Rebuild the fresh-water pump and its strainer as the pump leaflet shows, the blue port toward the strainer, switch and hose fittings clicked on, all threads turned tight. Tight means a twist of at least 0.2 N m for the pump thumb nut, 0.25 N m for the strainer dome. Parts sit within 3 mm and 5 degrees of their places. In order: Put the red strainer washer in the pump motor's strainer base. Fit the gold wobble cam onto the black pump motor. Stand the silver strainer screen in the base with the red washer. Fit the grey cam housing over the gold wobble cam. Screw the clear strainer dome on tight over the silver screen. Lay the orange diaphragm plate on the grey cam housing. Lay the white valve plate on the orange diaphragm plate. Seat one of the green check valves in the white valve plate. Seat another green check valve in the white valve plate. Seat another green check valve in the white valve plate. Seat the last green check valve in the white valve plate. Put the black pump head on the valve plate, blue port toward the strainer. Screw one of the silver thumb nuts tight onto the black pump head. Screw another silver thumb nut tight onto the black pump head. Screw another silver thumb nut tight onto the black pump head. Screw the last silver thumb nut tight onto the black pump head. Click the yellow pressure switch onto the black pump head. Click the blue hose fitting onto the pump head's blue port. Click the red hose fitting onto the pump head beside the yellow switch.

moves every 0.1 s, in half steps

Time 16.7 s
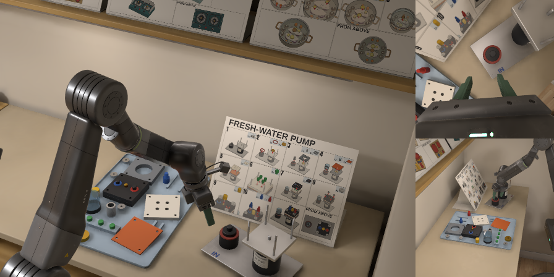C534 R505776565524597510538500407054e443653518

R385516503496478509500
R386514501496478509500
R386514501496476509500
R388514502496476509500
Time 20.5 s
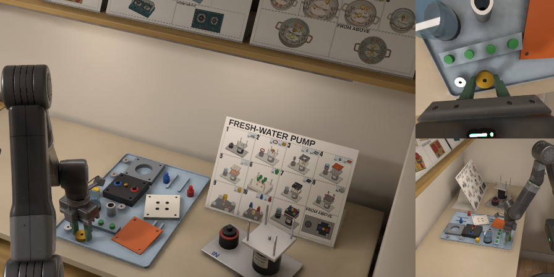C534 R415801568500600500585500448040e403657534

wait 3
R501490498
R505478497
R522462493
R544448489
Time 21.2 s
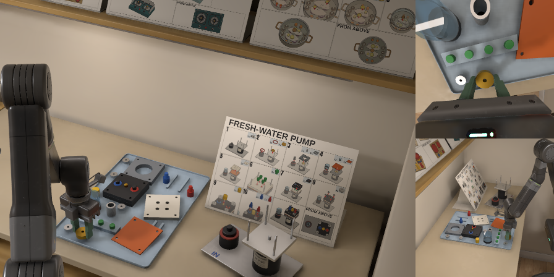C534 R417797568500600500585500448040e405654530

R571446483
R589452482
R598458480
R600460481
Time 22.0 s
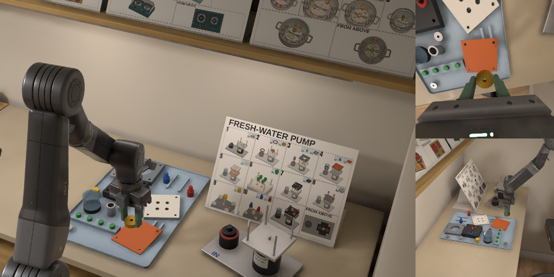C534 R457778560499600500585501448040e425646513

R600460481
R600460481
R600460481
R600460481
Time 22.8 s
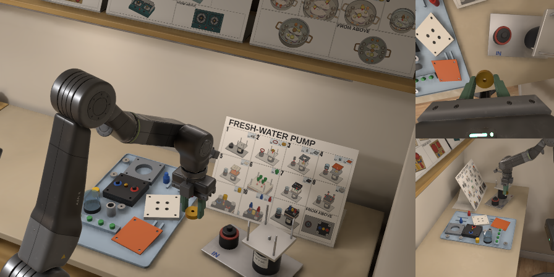C534 R500761552500600500585501448040e441647507

R598460480
R598460480
R599468478
R601474479
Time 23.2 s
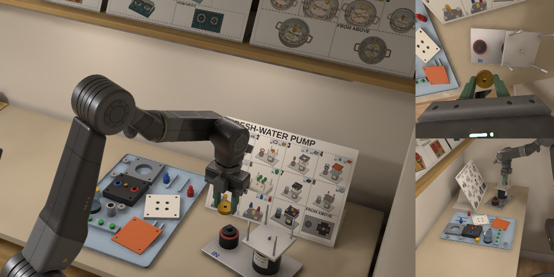C534 R522753548499600500585500448040e451651507

R603484479
R602494481
R598510482
R585528483
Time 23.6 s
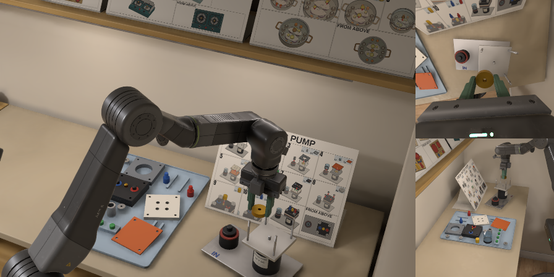C534 R544753544499600500585501448040e466659509

R551556488
R516574496
R496564499
R494540498
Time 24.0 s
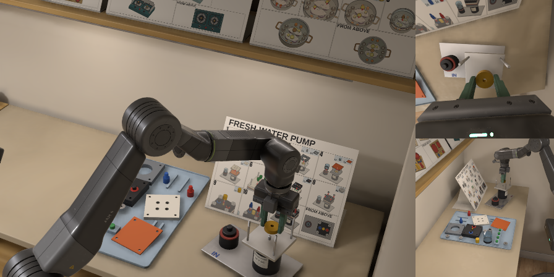C534 R551766543500600500585500448040e474666512

R496518499
hold
hold
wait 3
R494496498
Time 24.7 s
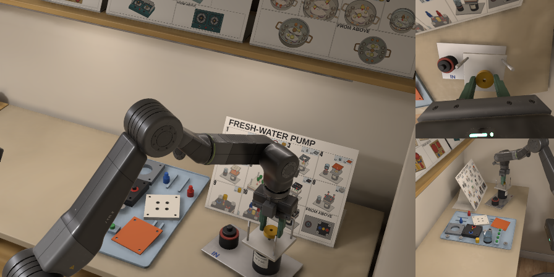C534 R551769543500600500585500448040e474667513

hold
hold
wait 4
R497500497
R499504498
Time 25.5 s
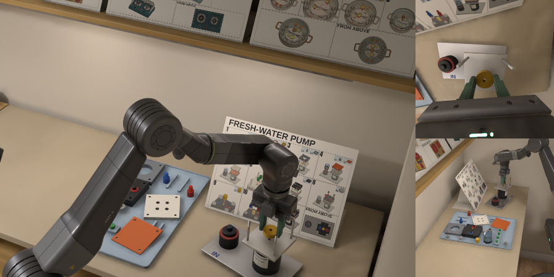C534 R550769543500600500585500448040e474667512

R499506498
R498508499
R496508499
R498508499
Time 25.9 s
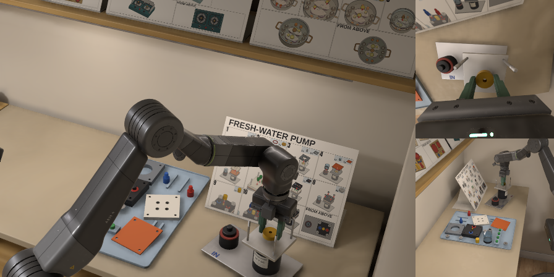C534 R550771543500600500585500448040e475667513

R499508498
R499508498
R496508499
R498508499
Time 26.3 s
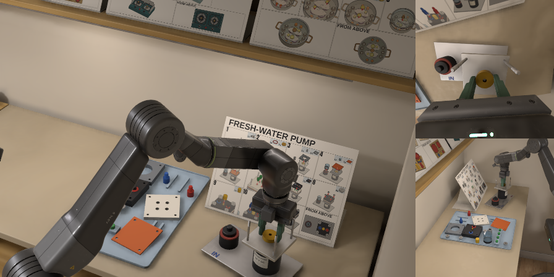C534 R550773543500600500585500448040e475668513

R498506499
R499502498
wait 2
R498498499500500500511
hold
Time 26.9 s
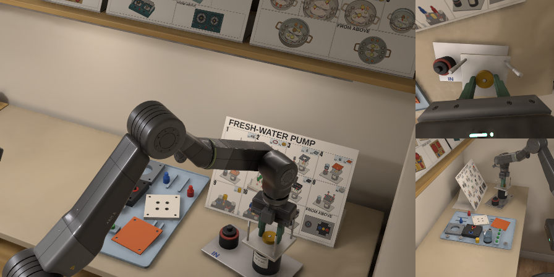C534 R551774543500600500585500448040e476669514

hold
hold
hold
R497498497
R497484497
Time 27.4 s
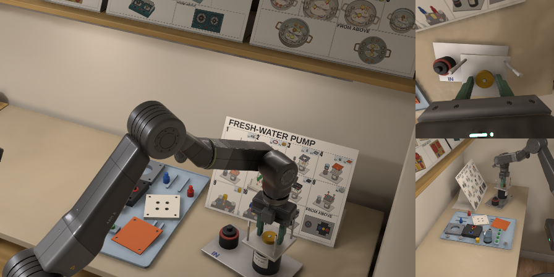C534 R551774543500600500585500448051e476669514

R497462497
R496432499
R498406499
R478408507500500500489
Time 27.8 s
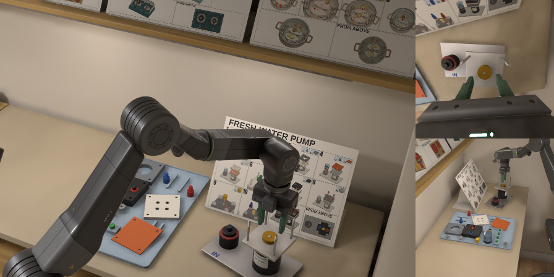C534 R551761543500600500585500448051e472664511

R442434522
R412466537
R398490541
R396506541
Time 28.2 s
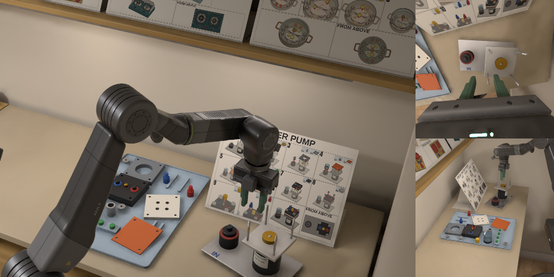C534 R535752550500600500585500448040e459656510

R396514541
R398520543
R398526541
R398528541
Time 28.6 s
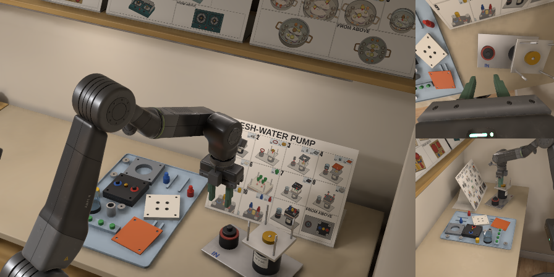C534 R513757559500600500585500448040e448651512

R398528541
R398528541
R399530540
R399530540
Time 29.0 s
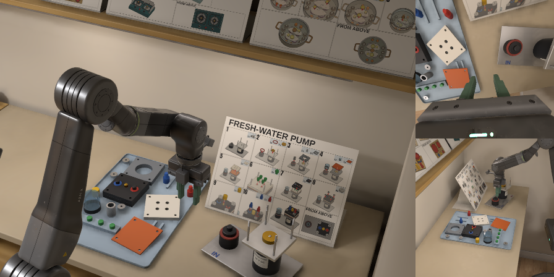C534 R491764568500600500585500448040e439650515

R400530542
R400530542
R398530541
R399528540
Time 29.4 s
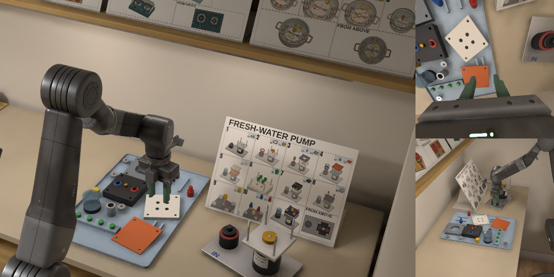C534 R470770578500600500585500448040e430650521

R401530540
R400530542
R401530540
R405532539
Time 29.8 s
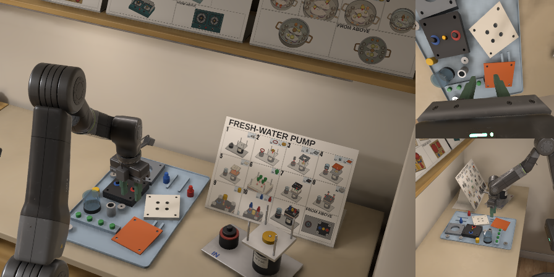C534 R448777587500600500585500448040e421653527

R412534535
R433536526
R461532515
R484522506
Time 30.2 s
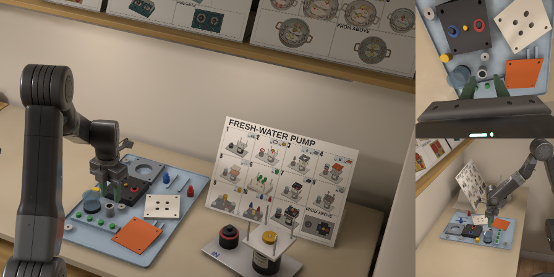C534 R434785593500600500585500448040e415657534

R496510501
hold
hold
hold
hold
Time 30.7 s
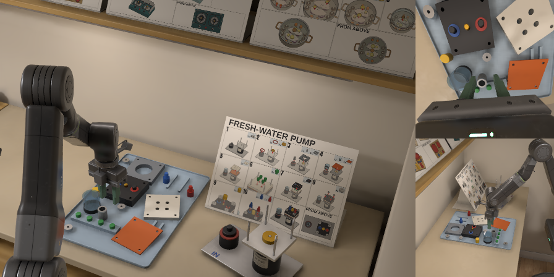C534 R433786593500600500585500448040e414658535

hold
R502498499
hold
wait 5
R496488493502492499500
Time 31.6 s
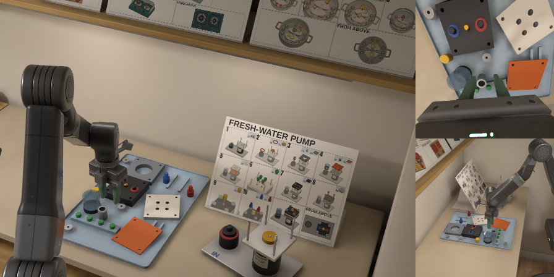C534 R434786593500600500586500448040e415658535

R490478489505482497500
R485478488510464494500
R483486487516446494500
R483496487518440496500
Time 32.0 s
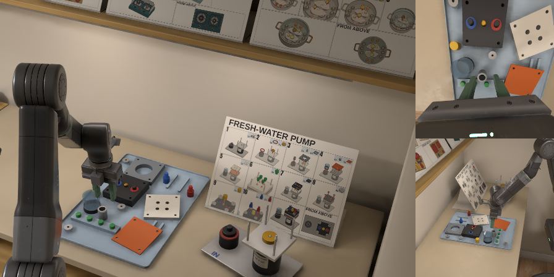C534 R430783591502600509597500477040e412654529

R485504488515446498500
R488514491511466499500
R492522492
R495516495
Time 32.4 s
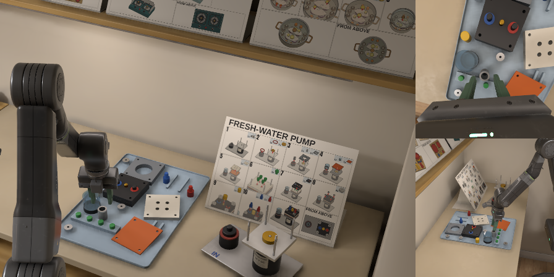C534 R428786589500599516600500497040e412653528

hold
R499498496500500500500
hold
R501500498
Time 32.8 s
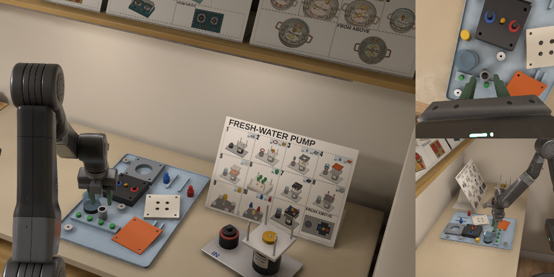C534 R428786589500599516600500497040e411653528

hold
hold
R501498498
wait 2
R501512498
R501526498
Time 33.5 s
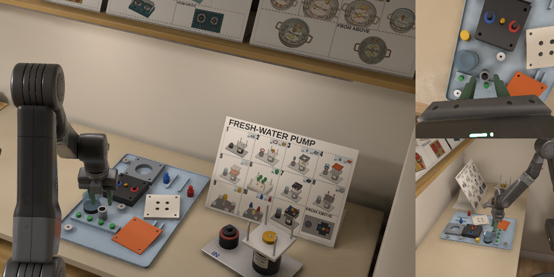C534 R428787589500599516600500497040e411654529

R501534498
R501532498
R499526498
R499518498
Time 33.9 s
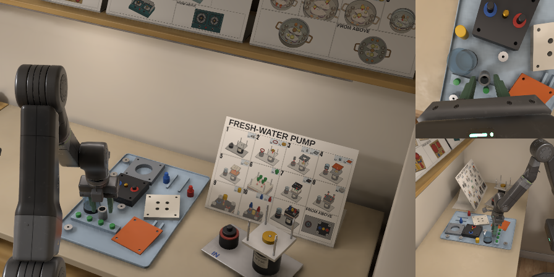C534 R428794589500599516600500497040e411657535

R501510498
R501504498500500500472
hold
hold
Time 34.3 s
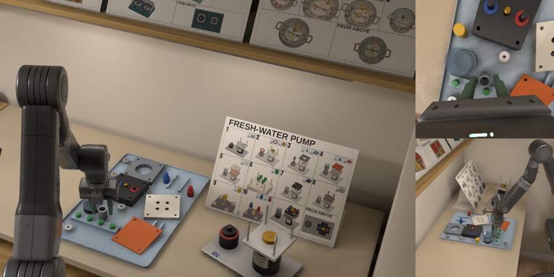C534 R428796589500599515600500497040e411658536

hold
hold
hold
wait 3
R501482498
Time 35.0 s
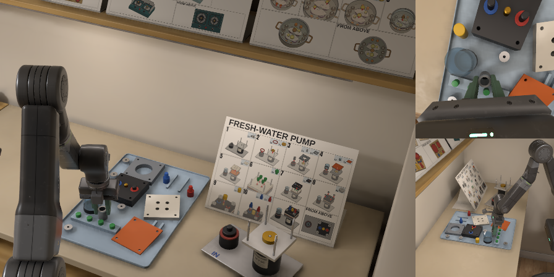C534 R428796589500599515600500497026e411658536

R503464497
R519444492
R540434488
R572446479
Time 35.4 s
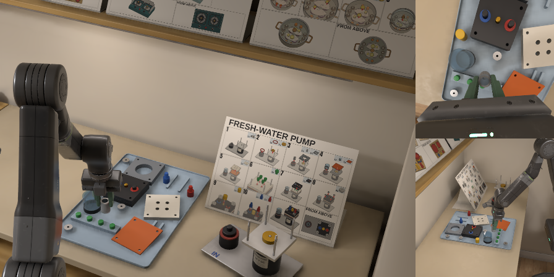C534 R432785588500599516600500497026e414652528

R593466475
R605480472
R607484470
R607486470
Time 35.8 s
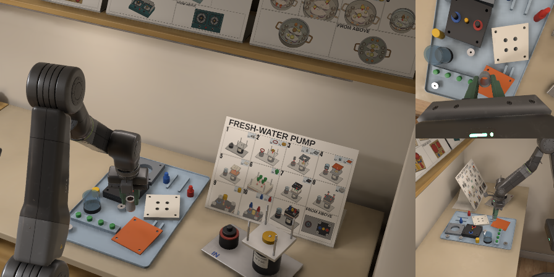C534 R453780583500599516600501497026e424650522

R605486472
R605486472
R605486470
R605486470
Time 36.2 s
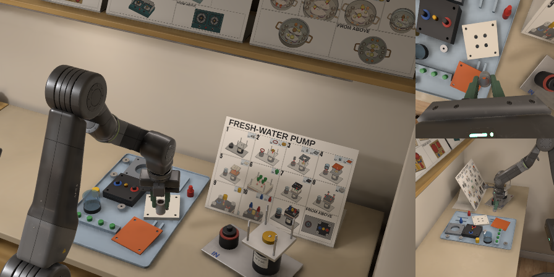C534 R476777577500599516600501497026e435651520

R605486472
R605486472
R605486472
R605484472
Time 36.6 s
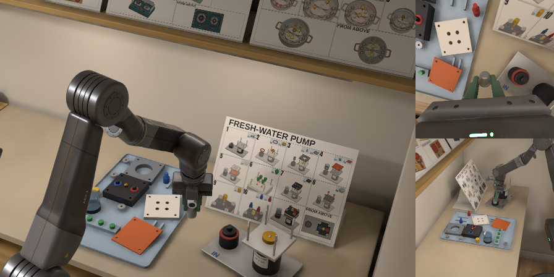C534 R499774571500599516600501497026e446654518

R603486471
R596492472
R585500475
R558510482
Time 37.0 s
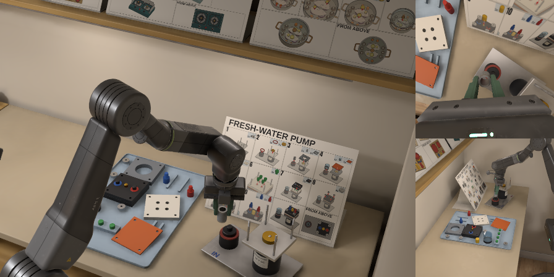C534 R521773565500599516600501497026e458658517

R529518491
R507512496
R501502498
hold
